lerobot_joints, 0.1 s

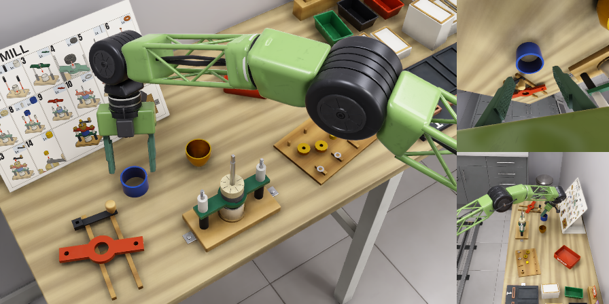R joints -4 70 41 22 82 55, 1111 155 71, -24 35 -91, -84 -54 1, 73. Torso joints 663. Base. Camera 576 704 1099, 30 -53 -79, -87 -50 1
{"j1.pos": -3.6, "j2.pos": 70.1, "j3.pos": 41.3, "j4.pos": 21.5, "j5.pos": 82.4, "j6.pos": 55.2, "grip.pos": 71, "t1.pos": 663.5, "forward.pos": 0.0, "left.pos": 0.0, "turn_left.pos": 0.0}

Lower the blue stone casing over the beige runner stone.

{"j1.pos": -3.5, "j2.pos": 70.4, "j3.pos": 41.6, "j4.pos": 22.1, "j5.pos": 81.5, "j6.pos": 55.0, "grip.pos": 71, "t1.pos": 663.7, "forward.pos": 0.1, "left.pos": 0.0, "turn_left.pos": 0.0}
